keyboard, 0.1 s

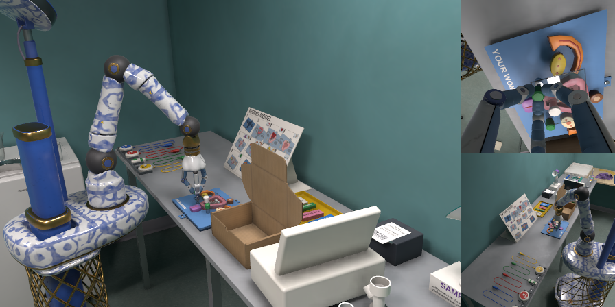R -168 700 1552, 1 100 0, 95 -1 -31, 14, tips 0 -14 146, 13 7 147, -14 8 147. Base. Camera 1657, -2 34 94, 100 5 0

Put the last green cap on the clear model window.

> x14
